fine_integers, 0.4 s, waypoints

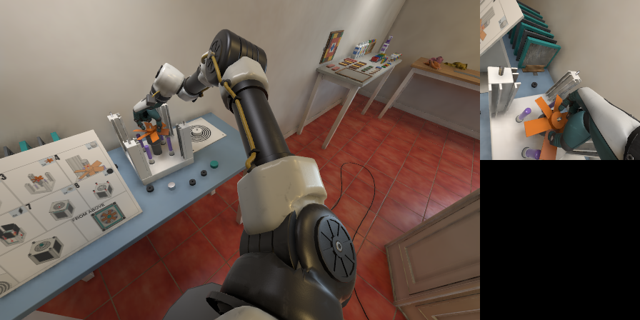R 613 -475 168, 0 0 -100, 95 32 0, 30, tips 15 16 124, 15 77 125, 6 43 73, -10 40 63, -22 40 56. Base. Head -64 42. Camera 77 -81 610, 26 -66 -70, -89 -44 9
61261,-47516,16848,18329,25513,0,2959,1542,1564,12405,1542,7698,12535,635,4348,7326,-982,4016,6293,-2195,3956,5637,0,0,0,-11154,7336

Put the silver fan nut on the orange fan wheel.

61277,-47524,19834,18329,25506,6,2922,1531,1647,12408,1546,7774,12523,636,4332,7372,-980,4008,6563,-2175,3941,5908,-1,-4,2,-11129,7330
